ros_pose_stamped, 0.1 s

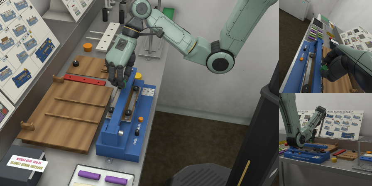R 325 376 159, 0 -1 -100, -29 96 -1, 13, tips 20 39 148, 31 71 150, 7 71 150, -13 51 68. Base. Camera -379 912 855, 57 -50 -65, -63 -77 4
pose: {position: {x: 0.3252, y: 0.3762, z: 0.1591}, orientation: {x: -0.145, y: 0.989, z: -0.004, w: 0.002}}
gripper: {position: 0.0130}
thumb: {thumb_x: 0.0197, thumb_y: 0.0389, thumb_z: 0.1481}
index: {index_x: 0.0308, index_y: 0.0712, index_z: 0.1501}
middle: {middle_x: 0.0075, middle_y: 0.0709, middle_z: 0.1496}
ring: {ring_x: -0.0134, ring_y: 0.0508, ring_z: 0.0675}
base: {forward: 0.0000, left: 0.0000, turn_left: 0.000}

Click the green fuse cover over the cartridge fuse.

pose: {position: {x: 0.2779, y: 0.3915, z: 0.1528}, orientation: {x: -0.154, y: 0.988, z: 0.000, w: 0.000}}
gripper: {position: 0.0000}
thumb: {thumb_x: 0.0203, thumb_y: 0.0541, thumb_z: 0.1439}
index: {index_x: 0.0294, index_y: 0.0622, index_z: 0.1473}
middle: {middle_x: 0.0073, middle_y: 0.0640, middle_z: 0.1466}
ring: {ring_x: -0.0134, ring_y: 0.0518, ring_z: 0.0675}
